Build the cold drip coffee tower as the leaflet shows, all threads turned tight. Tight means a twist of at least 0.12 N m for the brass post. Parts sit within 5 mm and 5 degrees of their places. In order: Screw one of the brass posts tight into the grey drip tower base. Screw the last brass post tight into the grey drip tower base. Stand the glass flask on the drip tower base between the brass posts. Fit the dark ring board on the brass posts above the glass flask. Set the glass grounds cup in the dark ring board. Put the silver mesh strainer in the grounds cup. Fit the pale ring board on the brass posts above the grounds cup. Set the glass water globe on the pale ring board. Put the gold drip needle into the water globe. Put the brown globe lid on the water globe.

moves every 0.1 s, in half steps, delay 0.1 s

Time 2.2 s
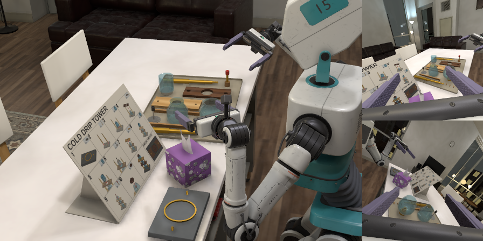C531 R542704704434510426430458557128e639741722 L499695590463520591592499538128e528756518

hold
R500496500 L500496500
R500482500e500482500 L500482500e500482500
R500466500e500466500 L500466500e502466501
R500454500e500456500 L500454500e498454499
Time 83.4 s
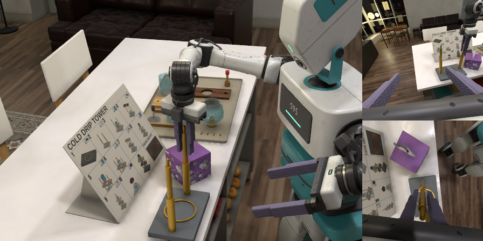C531 R489718563500600500585500447025e503667635 L532679465416542534537500593128e607723435

hold
hold
R500500500500526500500
R500500500500570500500
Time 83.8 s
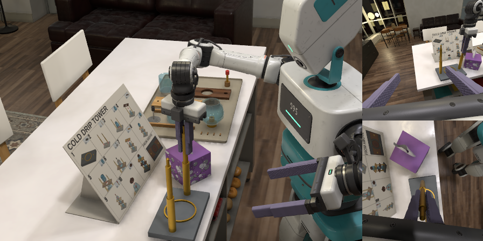C531 R489718563500600500583500445015e503667635 L532679465416542534537500593128e607723435

R500500500500598500500
R500500500500608500500
R500500500500610500500e504484502
R500500500500608500500
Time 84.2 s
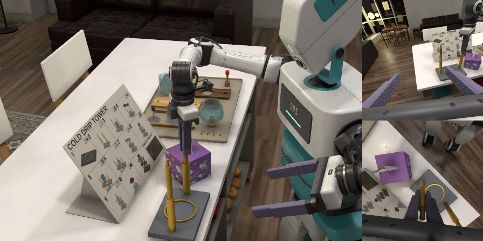C531 R489718563500600500525500403015e503666635 L532679465416542534537500593128e607723435

R499500502500608500500
R499500502500610500500
R499500502500610500500
R499500502500610500500e505486504
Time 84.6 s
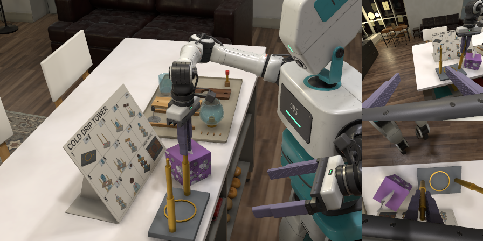C531 R489718563500600500445500416015e504663636 L532679465416542534537500593128e607723435

R498500504500610500500
R500500504500608500500
R500500504500608500500e506482502
R500500504500610500500
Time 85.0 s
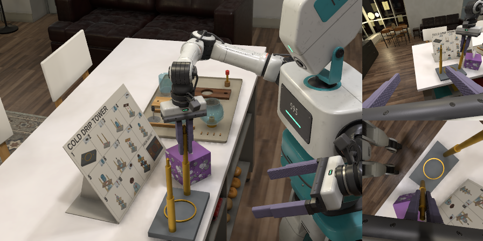C531 R489718563500600500401500484015e505661636 L532679465416542534537500593128e607723435

R500502504500610500500
R502502505500608500500
R503502503500608500500
R503502503500610500500e508478501
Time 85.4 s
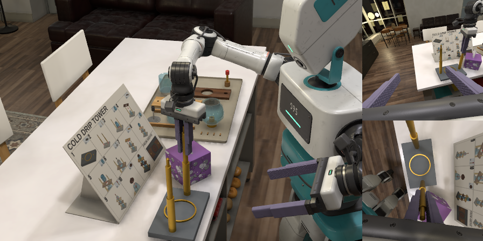C531 R488718563500600500422500562015e506657636 L532679465416542534537500593128e607723435

R503502503500610500500
R503500503500608500500
R503500503500608500500
R504500502500610500500
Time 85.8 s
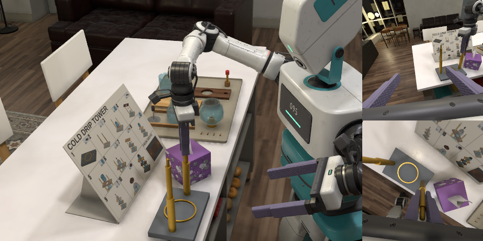C531 R488718563500600500494500600015e507653636 L532679465416542534537500593128e607723435

R504500502500610500500e510478498
R504500502500608500500
R504502502500608500500
R504502502500608500500
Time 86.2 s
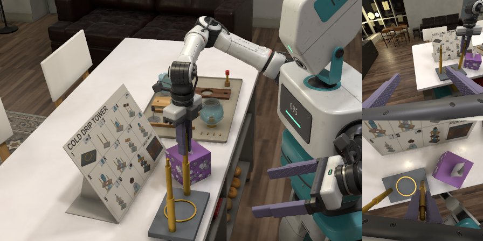C531 R488718563500600500570500572015e509649636 L532679465416542534537500593128e607723435

R503500499500584500510
R503500499500540500500
hold
hold
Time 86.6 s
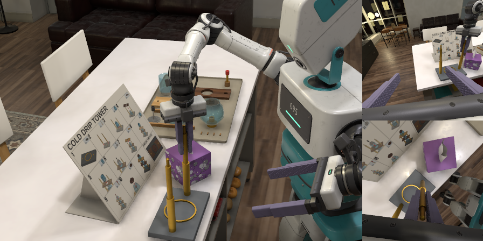C531 R489718563500600500595500530016e510646635 L532679465416542534537500593128e607723435

hold
R500500500500500500500
R500500500500476500500
R500500500500430500500e495510502
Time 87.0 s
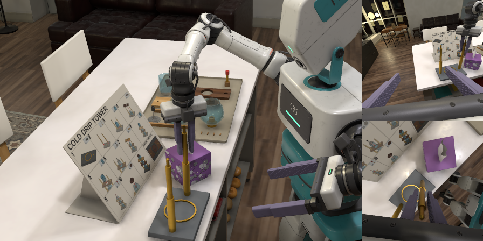C531 R489718563500600500595500533025e510646635 L532679465416542534537500593128e607723435

R500502500500400500500
R500502500500392500500
R500500500500392500500
R500498500500392500500
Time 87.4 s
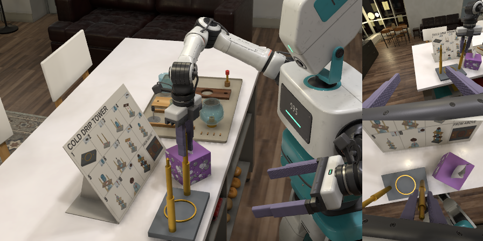C531 R489718563500600500557500582025e509650636 L532679465416542534537500593128e607723435

R500500500500390500500e495514502
R499500502500390500500
R500500500500392500500
R498500499500392500500
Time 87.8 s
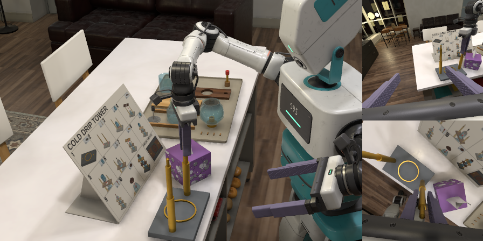C531 R489718563500600500467500595025e507654636 L532679465416542534537500593128e607723435

R500500500500390500500
R500500500500390500500e496512500
R500500500500392500500
R500502500500392500500
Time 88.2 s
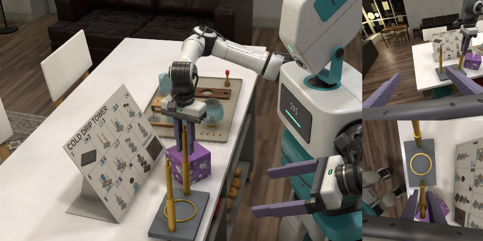C531 R489718563500600500408500539025e506657636 L532679465416542534537500593128e607723435

R500502500500390500500
R500500500500390500500
R500500500500392500500e497508497
R500500500500392500500
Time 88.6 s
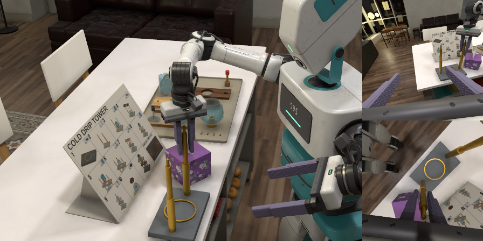C531 R489718563500600500409500458025e504661636 L532679465416542534537500593128e607723435

R500500500500392500500
R500500500500390500500
R500500500500390500500
R500500500502392501500
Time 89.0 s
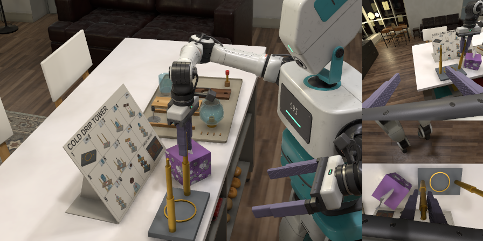C531 R489718563500600499469500405025e504664636 L532679465416542534537500593128e607723435

R500500500502392501500e498506495
R500500500500390500500
R500500500500390500500
R500500500500392500500
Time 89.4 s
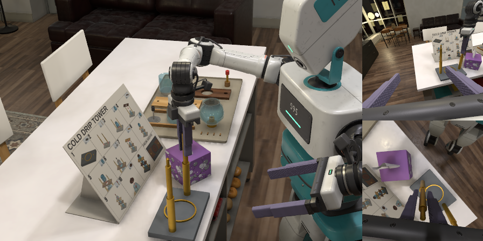C531 R489718563500600500550500413025e503666636 L532679465416542534537500593128e607723435

R500500500500416500500
R500500500500460500500
hold
hold
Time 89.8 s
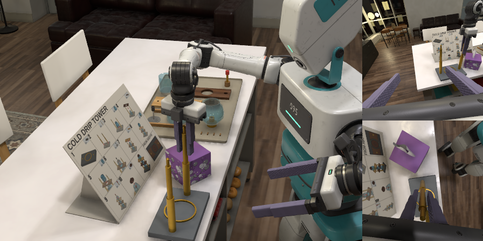C531 R489718563500600500585500447025e503669635 L532679465416542534537500593128e607723435

R500500500502500501475
hold
hold
hold
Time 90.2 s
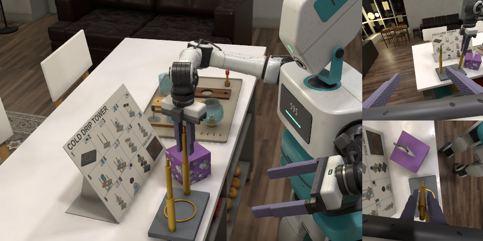C531 R489718563500600500585500447018e503668635 L532679465416542534537500593128e607723435

hold
hold
R500500500500508500500
R500500500500546500500e503488503
R500500500500588500500
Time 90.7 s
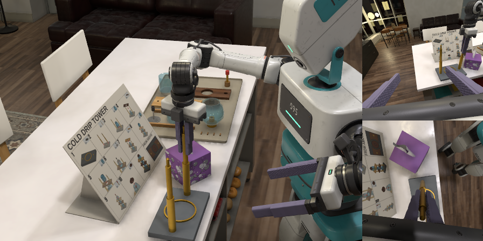C531 R489718563500600500583500445015e503668635 L532679465416542534537500593128e607723435

R500500500500606500500
R500500500500608500500
R500500500500608500500
R499500502500610500500
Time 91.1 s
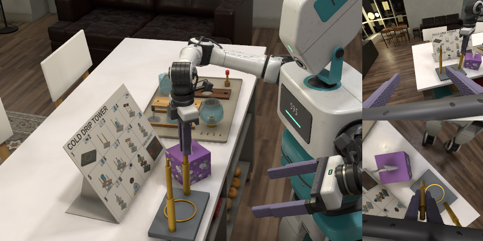C531 R489718563500600500525500403015e503666635 L532679465416542534537500593128e607723435

R499500502500610500500e505484504
R499500502500610500500
R499500502500610500500
R499500502500608500500
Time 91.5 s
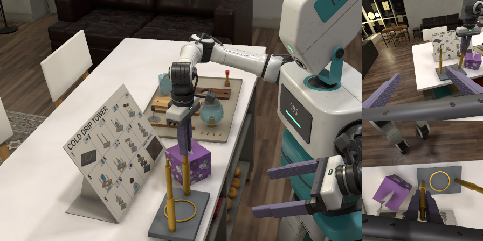C531 R489718563500600500445500417015e504663636 L532679465416542534537500593128e607723435

R501500503500608500500
R500500504500610500500e506482502
R500500504500610500500
R500500504500610500500
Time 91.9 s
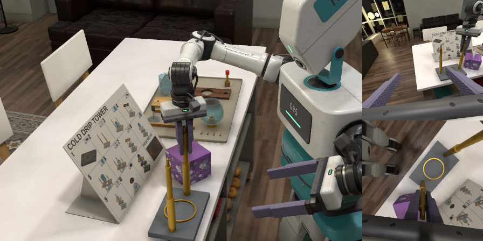C531 R489718563500600500401500484015e505660636 L532679465416542534537500593128e607723435

R501500503500608500500
R503500503500608500500e506480500
R503500503500610500500
R503500503500610500500
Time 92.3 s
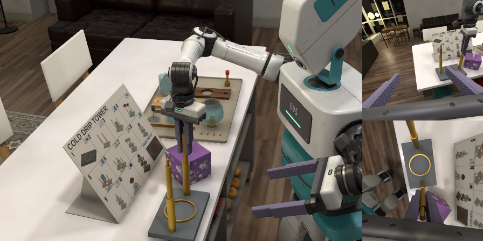C531 R489718563500600500422500562015e506657636 L532679465416542534537500593128e607723435

R503500503500608500500
R503500503500608500500
R504500502500608500500e509478499
R504500502500610500500
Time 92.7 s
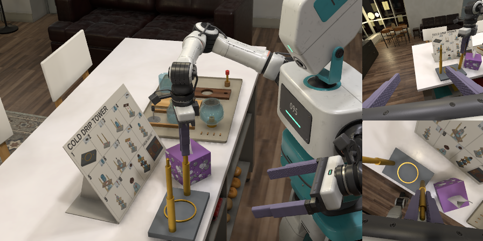C531 R488718563500600500494500600015e507654636 L532679465416542534537500593128e607723435

R504500502500610500500
R504500502500608500500
R504500502500608500500
R502500501500602500510e510476496
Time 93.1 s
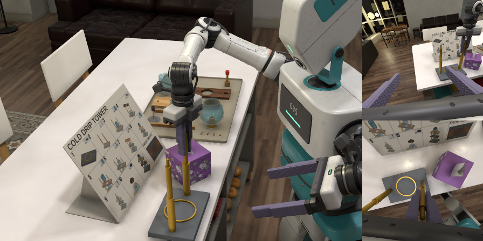C531 R488718563500600500570500572015e509649636 L532679465416542534537500593128e607723435

R502500501500562500500
R503500499500522500500
hold
R500500500500492500500
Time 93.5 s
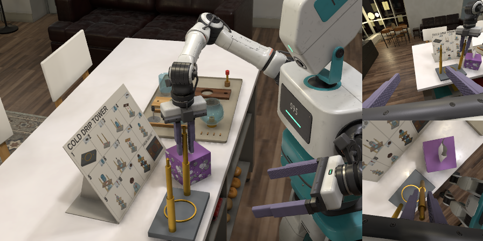C531 R489718563500600500595500530025e510646635 L532679465416542534537500593128e607723435

R500500500500454500500
R500500500500414500500
R500500500500396500500
R500500500500394500500
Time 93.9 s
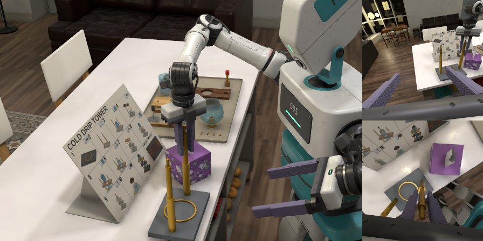C531 R489718563500600500580500560025e509648636 L532679465416542534537500593128e607723435

R500500500500394500500
R499502502500394500500e495514502
R500500500500396500500
R500500500500396500500
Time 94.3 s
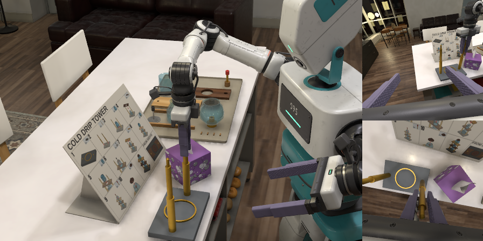C531 R489718563500600500512500599025e507652636 L532679465416542534537500593128e607723435

R498500499500394500500
R500500500500394500500
R500500500500394500500
R500500500500394500500e496512500
